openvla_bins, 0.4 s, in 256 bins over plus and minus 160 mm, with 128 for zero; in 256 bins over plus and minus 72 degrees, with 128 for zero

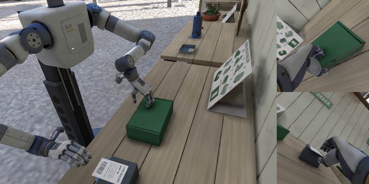R -200 258 695, 83 56 2, 43 -61 -67, 30, tips 15 24 124, 21 69 126, 4 69 125, -12 70 122, -28 72 109. L 14 57 937, -7 78 62, -92 -28 26, 51, tips 15 -14 124, 21 -80 125, 4 -80 125, -13 -80 122, -28 -82 109. Base. Camera 688, -7 -81 -58

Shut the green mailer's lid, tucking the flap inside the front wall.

128 128 128 128 128 128 81 128 128 128 128 128 128 128 128 128 128 128 128 128 128 128 131 111 118 130 130 136 117 128 124 128 128 131 128 128 133 128 128 132 128 128 133 128 128 128 128
